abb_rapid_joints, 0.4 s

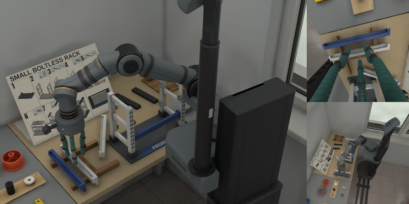R joints 2 -76 54 66 -19 70 107, 348 450 78, 0 0 -100, 79 61 0, 51. Torso joints 760. Base. Camera -937 861 1311, 69 -40 -60, -51 -86 -1
MoveAbsJ [1.7,-75.6,53.8,66.1,-19.3,70.4,106.8], vmax, fine, tool0;
g_MoveTo 51.1;
Set_torso [760.4];
Set_base [0.0,0.0,0.0];

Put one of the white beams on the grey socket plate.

MoveAbsJ [2.7,-76.8,55.5,66.6,-18.4,67.6,107.4], vmax, fine, tool0;
